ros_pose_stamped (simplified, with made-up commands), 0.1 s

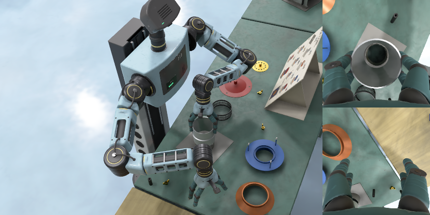R 470 -342 952, 7 -4 -100, -48 -88 0, 112, tips 19 -66 132, 19 66 131, -19 66 131, -19 -66 131. L 286 -63 928, 12 -27 -96, -93 -37 -1, 87, tips 19 51 131, 19 -52 132, -19 -50 132, -19 51 132. Base. Camera 885 -961 2292, -45 49 -74, 82 56 -13
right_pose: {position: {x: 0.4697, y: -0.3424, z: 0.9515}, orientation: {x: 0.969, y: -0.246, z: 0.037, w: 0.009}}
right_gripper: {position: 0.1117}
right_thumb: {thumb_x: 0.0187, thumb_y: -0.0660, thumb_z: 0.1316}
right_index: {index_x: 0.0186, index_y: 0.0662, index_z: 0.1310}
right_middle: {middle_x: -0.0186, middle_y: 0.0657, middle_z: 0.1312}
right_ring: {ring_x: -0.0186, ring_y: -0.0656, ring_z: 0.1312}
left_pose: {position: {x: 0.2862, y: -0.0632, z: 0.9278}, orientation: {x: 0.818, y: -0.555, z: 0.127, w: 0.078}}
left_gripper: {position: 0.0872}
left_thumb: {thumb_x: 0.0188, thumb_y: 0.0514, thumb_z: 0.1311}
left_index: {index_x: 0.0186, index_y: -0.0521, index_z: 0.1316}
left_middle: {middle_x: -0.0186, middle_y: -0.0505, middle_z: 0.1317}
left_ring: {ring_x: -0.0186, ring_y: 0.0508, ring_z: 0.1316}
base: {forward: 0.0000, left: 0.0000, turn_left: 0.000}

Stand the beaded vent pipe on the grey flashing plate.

right_pose: {position: {x: 0.4695, y: -0.3424, z: 0.9517}, orientation: {x: 0.969, y: -0.246, z: 0.037, w: 0.009}}
right_thumb: {thumb_x: 0.0187, thumb_y: -0.0655, thumb_z: 0.1310}
right_index: {index_x: 0.0186, index_y: 0.0658, index_z: 0.1308}
right_middle: {middle_x: -0.0186, middle_y: 0.0661, middle_z: 0.1311}
right_ring: {ring_x: -0.0186, ring_y: -0.0660, ring_z: 0.1310}
left_pose: {position: {x: 0.2854, y: -0.0635, z: 0.9278}, orientation: {x: 0.819, y: -0.556, z: 0.122, w: 0.077}}
left_gripper: {position: 0.0722}
left_thumb: {thumb_x: 0.0188, thumb_y: 0.0214, thumb_z: 0.1296}
left_index: {index_x: 0.0186, index_y: -0.0056, index_z: 0.1256}
left_middle: {middle_x: -0.0186, middle_y: -0.0030, middle_z: 0.1227}
left_ring: {ring_x: -0.0186, ring_y: 0.0023, ring_z: 0.1226}
base: {forward: -0.0002, left: 0.0001, turn_left: 0.000}
